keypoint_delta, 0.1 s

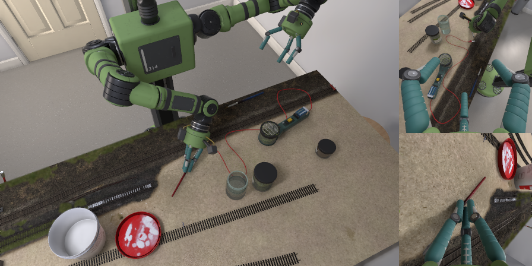R -77 858 432, -32 69 -64, -31 -72 -62, 9. L 227 616 705, -53 65 -55, -85 -43 31, 102. Camera 875, -3 83 56, 100 4 0

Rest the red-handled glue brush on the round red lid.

R499503499499496497502503502 L500500499
